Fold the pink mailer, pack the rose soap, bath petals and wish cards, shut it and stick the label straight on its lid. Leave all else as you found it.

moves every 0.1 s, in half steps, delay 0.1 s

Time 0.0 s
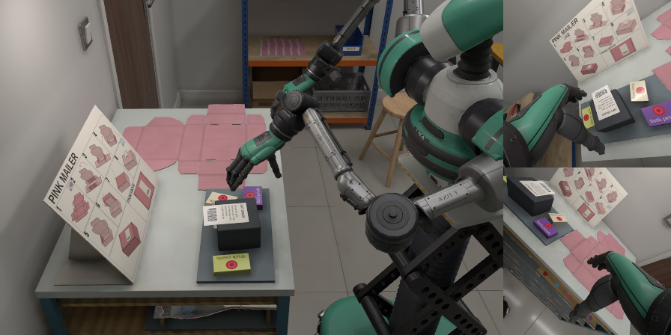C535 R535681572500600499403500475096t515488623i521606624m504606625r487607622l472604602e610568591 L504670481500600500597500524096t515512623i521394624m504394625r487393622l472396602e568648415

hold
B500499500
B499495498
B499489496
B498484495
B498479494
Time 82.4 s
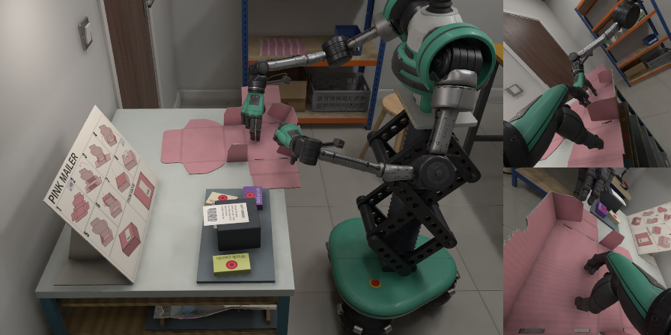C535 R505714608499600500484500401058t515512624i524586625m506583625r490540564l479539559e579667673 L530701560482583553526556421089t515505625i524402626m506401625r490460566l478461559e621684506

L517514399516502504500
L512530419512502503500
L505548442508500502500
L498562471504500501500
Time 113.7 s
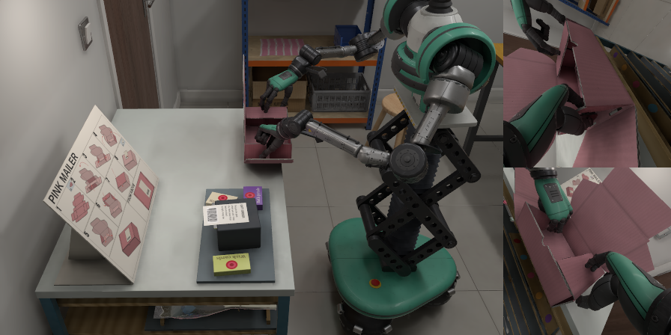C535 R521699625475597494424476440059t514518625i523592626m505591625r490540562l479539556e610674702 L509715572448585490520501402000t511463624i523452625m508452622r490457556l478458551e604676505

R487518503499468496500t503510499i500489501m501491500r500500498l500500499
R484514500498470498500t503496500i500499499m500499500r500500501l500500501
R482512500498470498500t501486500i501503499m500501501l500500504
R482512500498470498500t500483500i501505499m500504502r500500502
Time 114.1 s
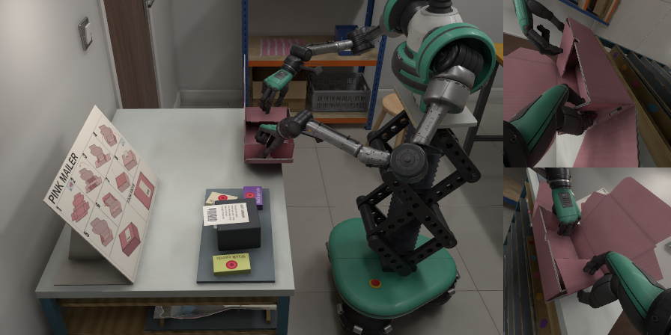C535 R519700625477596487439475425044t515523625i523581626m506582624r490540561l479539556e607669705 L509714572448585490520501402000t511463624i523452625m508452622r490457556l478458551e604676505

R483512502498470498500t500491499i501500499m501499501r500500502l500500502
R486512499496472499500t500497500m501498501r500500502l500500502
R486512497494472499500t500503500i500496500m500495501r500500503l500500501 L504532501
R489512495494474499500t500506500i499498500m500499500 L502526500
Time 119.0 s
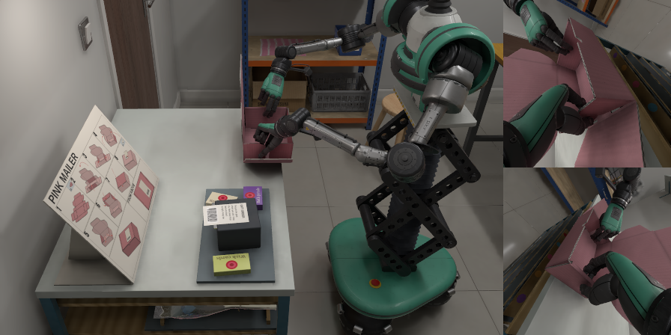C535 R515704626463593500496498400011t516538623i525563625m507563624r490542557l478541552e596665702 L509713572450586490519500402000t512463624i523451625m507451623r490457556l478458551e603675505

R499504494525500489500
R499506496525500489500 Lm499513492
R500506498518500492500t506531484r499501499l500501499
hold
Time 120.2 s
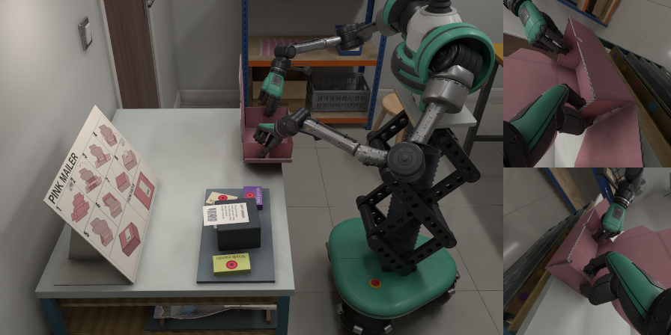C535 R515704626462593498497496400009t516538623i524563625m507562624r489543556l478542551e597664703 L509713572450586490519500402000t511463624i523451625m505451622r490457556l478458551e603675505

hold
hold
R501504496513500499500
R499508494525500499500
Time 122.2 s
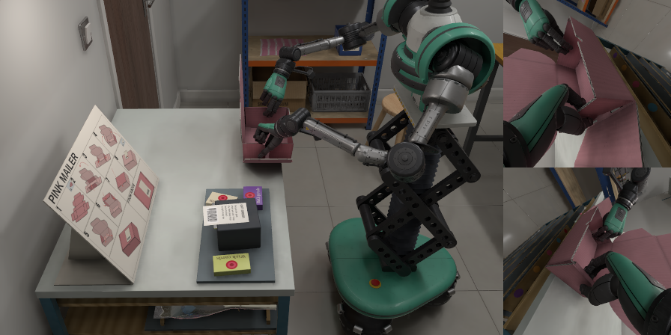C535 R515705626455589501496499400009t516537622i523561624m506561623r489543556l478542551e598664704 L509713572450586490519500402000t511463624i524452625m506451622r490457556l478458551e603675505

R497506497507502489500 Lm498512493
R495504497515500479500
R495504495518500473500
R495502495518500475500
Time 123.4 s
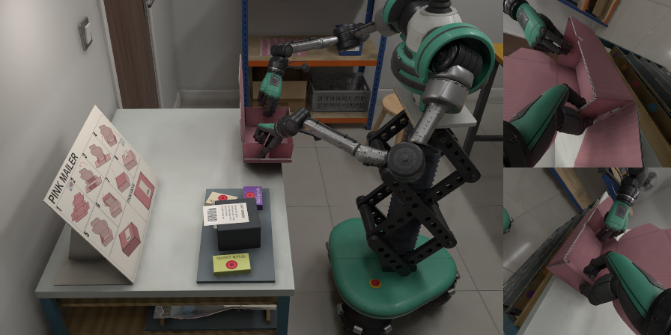C535 R515704626468595504498503400008t517538623i523561624m506560623r489543556l478542551e592663699 L509713572450586490519500402000t511463624i524452625m507451622r490457556l478458551e603675505

R500500500487502505500t505529484m499488495
hold
hold
R498498498t505528485i498487495m500486494
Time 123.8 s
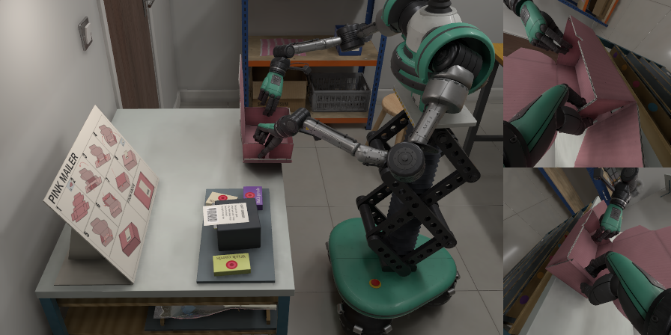C535 R515704627465594497497495400004t516541621i523559624m505560623r489543556l478542551e596664702 L509713572450586490519500402000t511463624i524452625m507451622r490457556l478458551e603675505

hold
R498500498500500498500t505526487i499488496m500487495
R495502497501500486500t504524490i499490497m499489496
R493506496500500471500t504521491i499492497m499490496
R493508496500498463500t504520491m499491496
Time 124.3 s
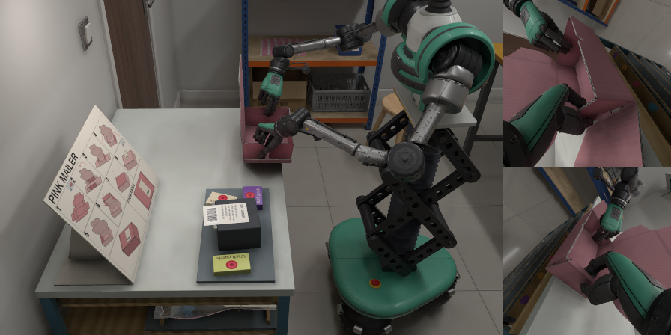C535 R515704627469595497497496400004t516540622i523558624m506559623r489543556l478542551e595664701 L509713572450586490519500402000t511463624i524452625m507451622r490457556l478458551e603675505

R493512494502498464500t504519492i499493498m500492497
R497518497502500474500i499494498m500493498
R498522498501500488500t503518492
R500526498t503518493i499495498
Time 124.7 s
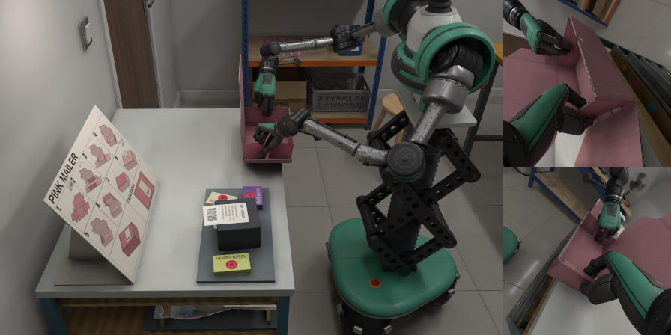C535 R514705627490599497497497400004t517539622i523558624m506559623r489543556l478542551e588663695 L509713572450586490519500402000t511463624i524452625m507451622r490457556l478458551e603675505

R500530498t501517493i499493497
R500532498
R500532498
R502532498
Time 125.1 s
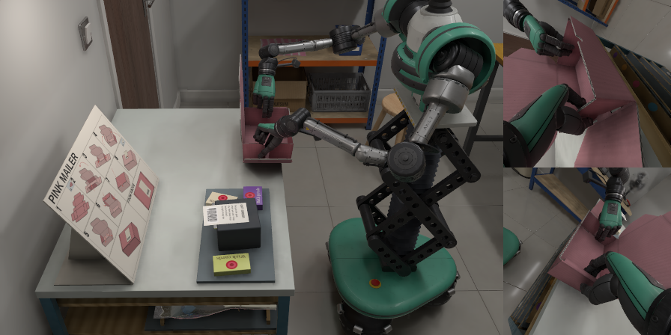C535 R514706626491600497497497400004t516539622i523557624m506559623r489543556l478542551e587663694 L509713572450586490519500402000t511463624i524452625m507451622r490457556l478458551e603675505

R502534498 Li493520489m498511493
hold
hold
Lm499513491
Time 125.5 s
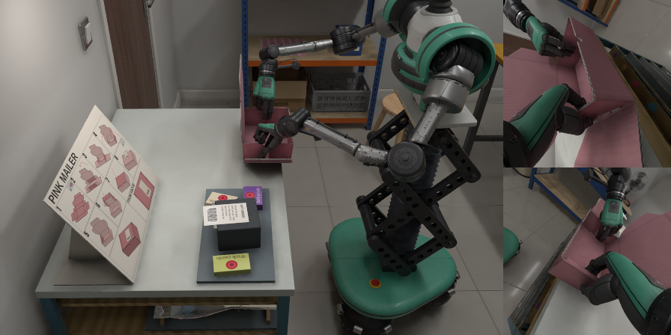C535 R514708626490599497497496400004t515539622i523557623m506558623r489543556l478542551e588664694 L509713572450586490519500402000t511463624i524452625m506451622r490457556l478458551e603675505

R500526500t503521492i499493498m500493497 L498502502t504471488i495515493m499511494
R492522500503498497500t504527487i498490496m500490495 L496496501t501490497i498505498m500504498
R485520503i498489496m500489495 L496488501498502500500t500501500i500499500m500499500
R485520503500498498500t504528487 L496472501500500502500i500498500
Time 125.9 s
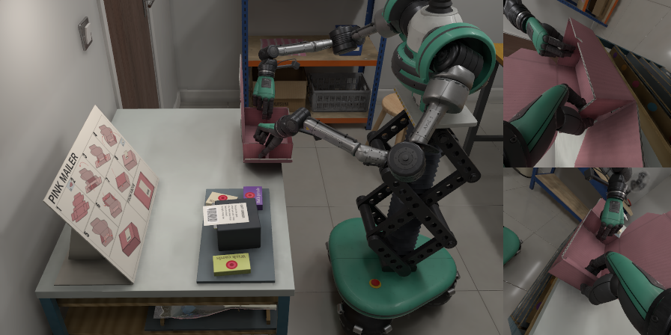C535 R513708626491600497498497400004t515539622i523557624m506558623r489543556l478542551e587664693 L509713572450586490519499402000t511464625i523451625m507451622r490457556l478458551e603675505

L500456500502498500500t500501499i500498500m500498500
L506434501504494499500t500501499i500498500m500498500
L512416501507490497500i500498500m499498500
L513412495511486498500t501506500i500487501m499491501r500501502l500501501
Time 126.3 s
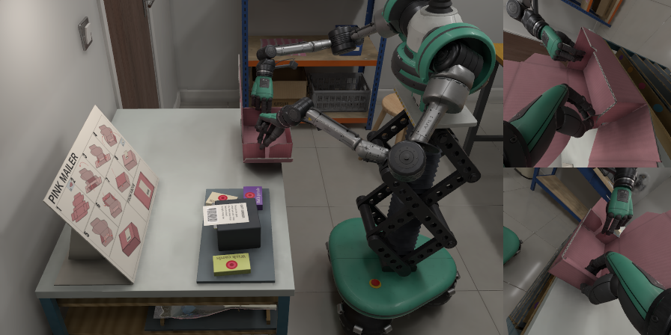C535 R512708626491600496499496400003t516540622i523558624m507559623r489544556l478542551e586664692 L510702572450586490522501402003t511467624i523449625m506448622r490457556l478458551e602673503

L511420486513482497500t502501500i500492500m500493502r500502506l501502505
L506444473517474498500t503505500i500490500m500489502r500501505l500501504
L503466460521470499500t502501500i500497499m501494501r500501503l501502504
L503484451521468499500t502507500i500492500m500490501r500500502l501502503
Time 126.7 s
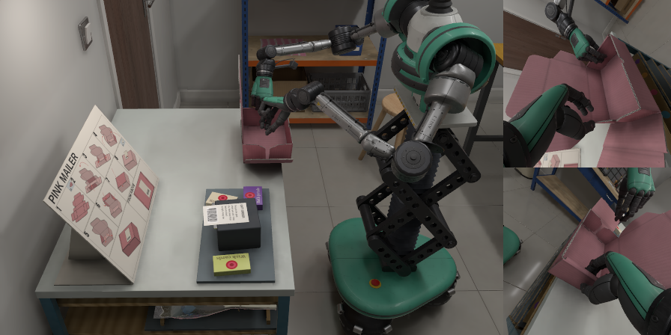C535 R512708626491600497499497400003t516540622i523558624m507559623r489544556l478542551e586664692 L513687568452587492536511408018t514471624i524438625m506438624r490459561l478460555e603671499

L501490451521468499500t501503500i500497500m500496501r500500502l501501503
L499492451523466499500t501507500i500492500m500492500r500500502
L499492451523466499500t500503500i500497500m500497500r500500502e543512491
L501492451521466499500t500508500i500492500m500492500r500500502l500500501
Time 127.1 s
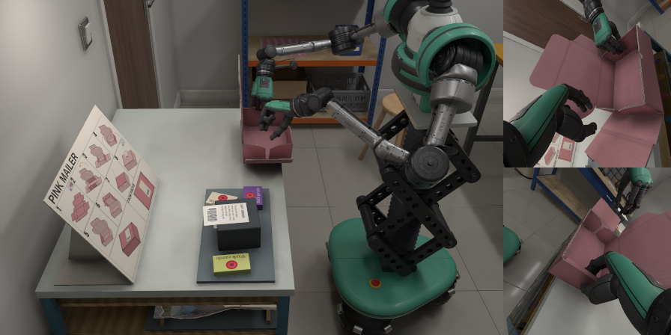C535 R512708626491600497499497400003t516540622i523558624m507559623r489544556l478542551e586664692 L514684558454589496557525422031t515476624i524431625m506429625r490459563l479461558e612672495

L500494453521468499500t500504500i500497500m500497500l500500501
L502496453521468499500t500508500i500493500m500493500r500501501l500500501
L504500454521466499500t500503500i500497500m500497500r500501501
L508506457521466499500t500507500i500493500m500493500
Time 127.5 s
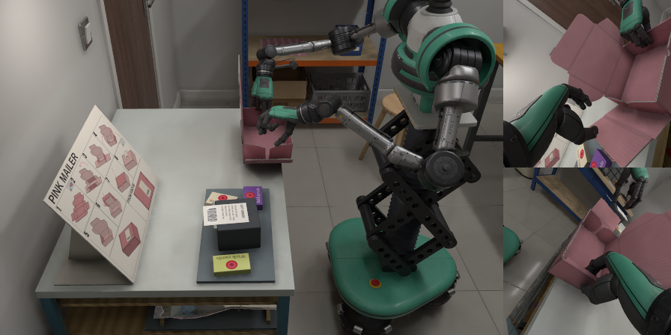C535 R512708626491600497499497400003t516540622i523558624m507559623r489544556l478542551e586664692 L515683547456590500575537445046t515484624i524424625m506422625r490460565l479461559e623675494

L513512460523466499500t500503500i500497500m500497500
L519522461521466499500t500508500i500493500m500493500
L524528465521468499500t500511500i500489500m500489500
L527534469521468499500t500515500i500485500m500485500
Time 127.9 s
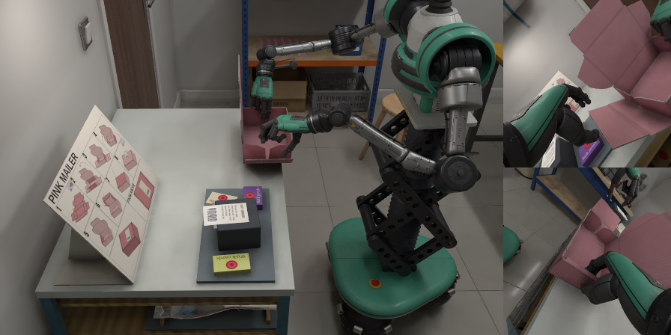C535 R512708626491600497499497400003t516540622i523558624m507559623r489544556l478542551e586664692 L520686539456590504585543471063t515492624i524415625m506413625r490460566l479461559e635680498

L529538470521466499500i500488500
L529540472521466499500m500495500
L529542474521466499500
L524550483521468499500
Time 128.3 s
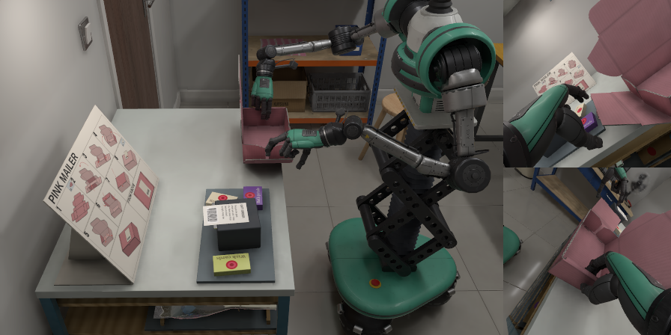C535 R512708626491600497499497400003t516540622i523558624m507559623r489544556l478542551e586664692 L527694532455589508589545499085t515503624i524403625m506403625r490460566l479461559e648686509

L521560497521470499500
L517566508519470498500
L511564515517474498500
L505542513511484498500e516510549
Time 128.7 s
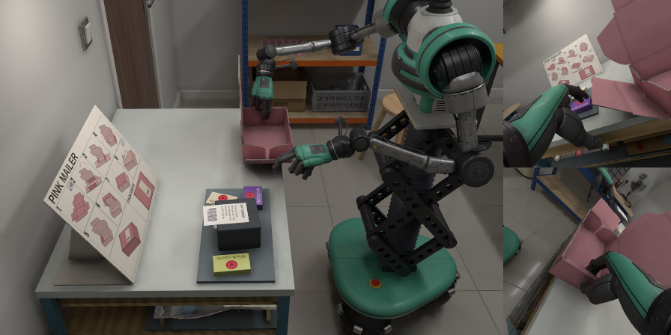C535 R512708626491600497499497400003t516540622i523558624m507559623r489544556l478542551e586664692 L530704533454588511588543522085t515504624i524403625m506403625r490460566l479461559e655691521

L501518506
hold
L496502499
hold
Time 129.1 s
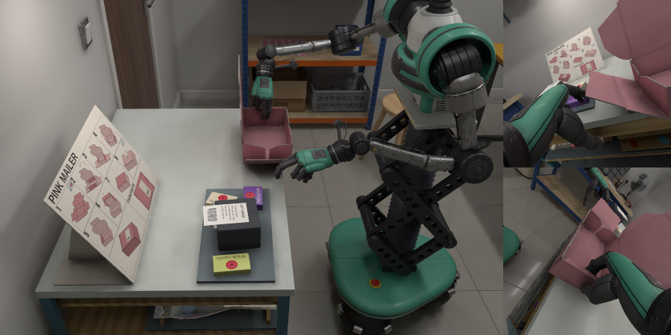C535 R512708626491600497499497400003t516540622i523558624m507559623r489544556l478542551e586664692 L531708534454588511587542527085t515504624i524403625m506403625r490460566l479461559e658692528

hold
L498500502
L498498500
hold
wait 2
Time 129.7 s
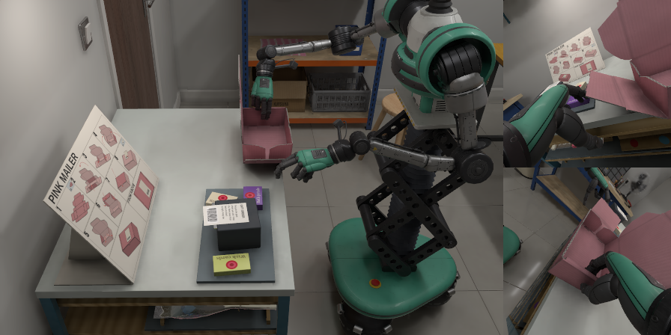C535 R512708626491600497499497400003t516540622i523558624m507559623r489544556l478542551e586664692 L531708534454588511587542527085t515504624i524403625m506403625r490460566l479461559e658692527

L498496528500496502500e503502515
L498490553499492506500e502504525
L498478565496492509500e501504523
L498470563496494509500e497504512
